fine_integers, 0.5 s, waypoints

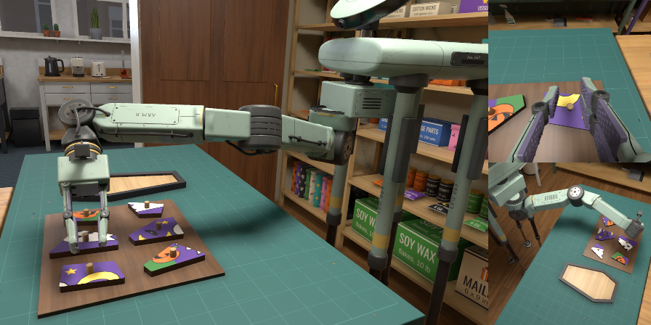R 830 376 87, -13 75 -64, 98 17 0, 30. Base. Camera 710 969 393, -22 -93 -29, -98 22 5
82996,37559,8683,-15274,-18250,-7143,3043,0,0,0

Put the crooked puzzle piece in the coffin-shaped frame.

83185,37262,5003,-15291,-18244,-7141,3044,0,2,1
